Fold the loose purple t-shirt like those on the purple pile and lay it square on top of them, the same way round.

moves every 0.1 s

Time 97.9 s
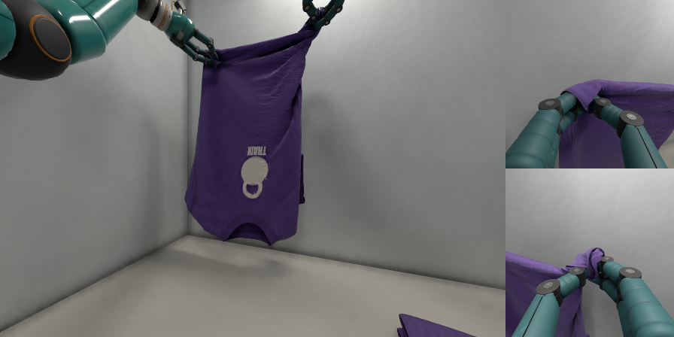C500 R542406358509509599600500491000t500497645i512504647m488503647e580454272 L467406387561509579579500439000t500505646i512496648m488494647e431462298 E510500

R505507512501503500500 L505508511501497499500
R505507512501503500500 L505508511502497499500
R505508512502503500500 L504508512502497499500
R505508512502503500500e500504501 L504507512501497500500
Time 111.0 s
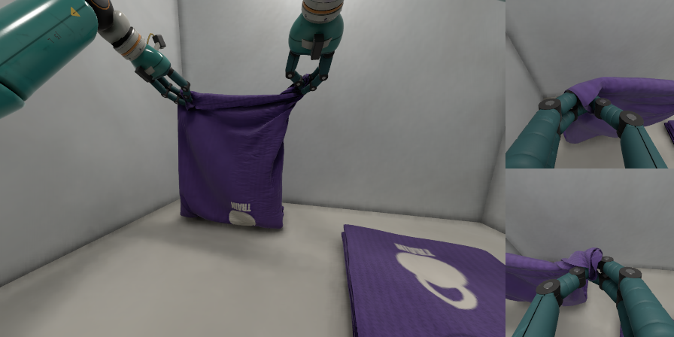C510 R534469360512547588599500487000t500497645i512504647m488502647e589472280 L455469381539546580590499456000t500505646i512496648m488494647e416498288 E505510

R504499515 L504501515 B484503500
R504499515 L504500514500500501500 B484503500
R503500515 L503500514 B485502500
R503500514 L504500514 B486502500
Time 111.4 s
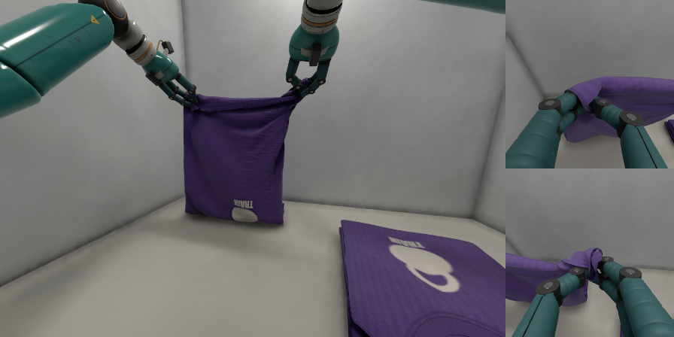C511 R534468365512547588599500487000t500497645i512504647m488502647e585472278 L455468386539547580590500456000t500505646i512496648m488494647e417494288 E505510

R504500513 L504501514e510493505 B487502500
R503500512 L503501513 B487502500
R502500511 L502500511 B488502500
R502498511e497496500 L502499510 B489502500
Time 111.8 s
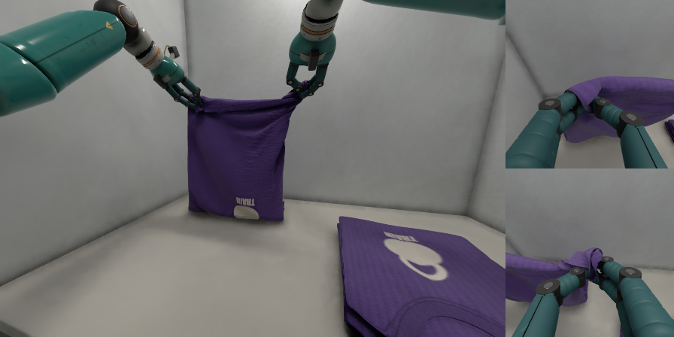C511 R535468370511547588599500487000t500497645i512504647m488502647e584472279 L456468391538547580590500457000t500505646i512496648m488494647e421491289 E505510

R503499510e498495500 L503500510 B490502500
R503500510 L503501509 B490501500
R503502509 L502501508 B491501500
R502499506 L502499507 B493501501
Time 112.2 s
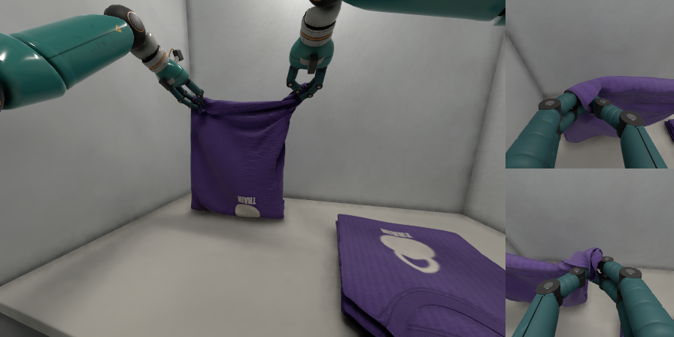C510 R538467376512547588599500487000t500497645i512504647m488502647e584470281 L459467397538547580590500457000t500505646i512496648m488494647e425487292 E505510

R502499505 L501500506 B494501501
R501501506 L501501506 B495501500
R501501505 L501500504 B496501499
L501499502 B497501500
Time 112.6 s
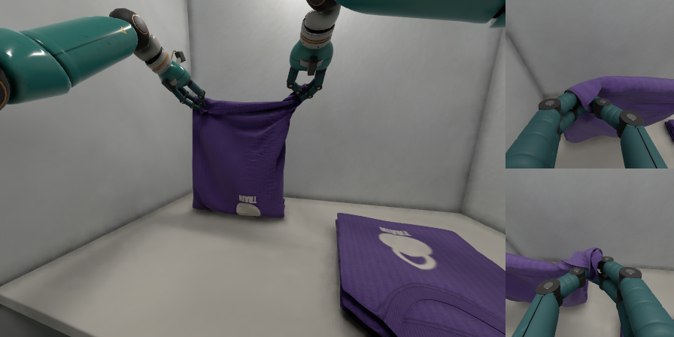C510 R538467378512547588599500487000t500497645i512504647m488502647e583470281 L460467399538547580590500457000t500505646i512496648m488494647e427484292 E505510

R500499501 L500500501
L500501501
hold
hold
